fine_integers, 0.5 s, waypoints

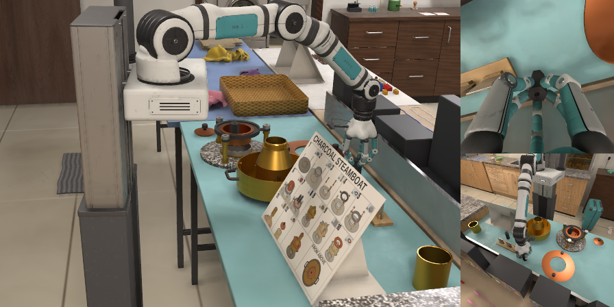R 675 308 73, 0 0 -100, 91 42 0, 27, tips 0 -22 146, 20 -6 146, 13 17 146, -12 17 146, -21 -6 146. Base. Camera 136 -1436 847, 6 92 -39, 100 -6 2
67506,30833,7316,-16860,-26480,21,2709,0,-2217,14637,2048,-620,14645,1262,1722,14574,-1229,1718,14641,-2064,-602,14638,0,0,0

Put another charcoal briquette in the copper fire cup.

62478,33825,14400,-16979,-26406,1,1301,0,-1348,14208,748,-319,14045,705,934,14094,-630,617,14041,-773,-304,14035,-4,22,-1
